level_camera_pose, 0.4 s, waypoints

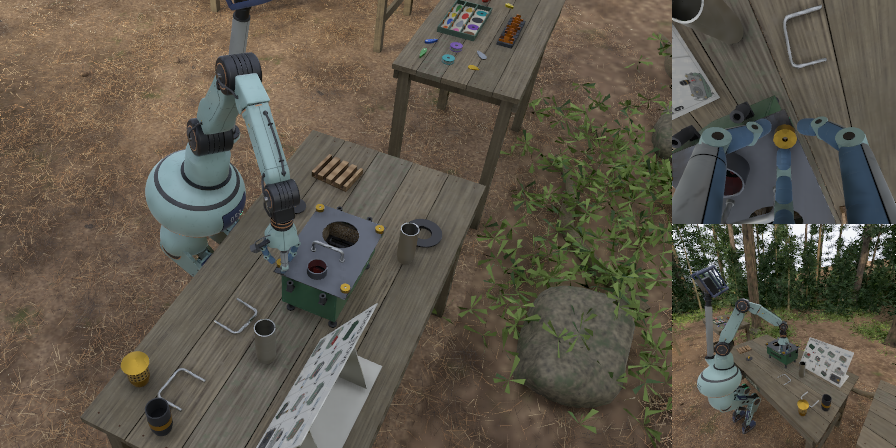R -88 1383 1198, -2 100 -2, -22 1 98, 35, tips 0 -25 147, 23 13 146, -22 12 146. Base. Camera 1575, 3 71 70, 100 -5 0
R478846549498600498478501598035t500500500i500500500m500500500 B500500500

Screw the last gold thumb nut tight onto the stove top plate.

R478845549498600498478501598026t500505500i497498501m504498500
